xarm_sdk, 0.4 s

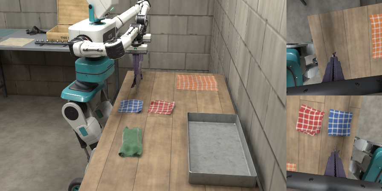R 338 -79 169, 0 0 -100, -99 -17 0, 2. L 295 167 169, 0 0 -100, 99 17 0, 2. Base. Camera 914 -1910 876, -25 88 -41, 96 28 0
right.set_servo_cartesian([337.8, -78.5, 168.9, -180.0, 0.3, -80.4])
right.set_gripper_position(12)
left.set_servo_cartesian([294.6, 167.1, 168.6, 180.0, 0.1, 99.9])
left.set_gripper_position(15)
base.move(0.0, 0.0, 0.0)

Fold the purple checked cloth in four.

right.set_servo_cartesian([330.2, -80.4, 170.3, -180.0, 0.3, -80.1])
right.set_gripper_position(22)
left.set_servo_cartesian([285.0, 165.4, 170.0, 180.2, 0.0, 100.2])
left.set_gripper_position(0)
base.move(0.1, 0.0, 0.0)
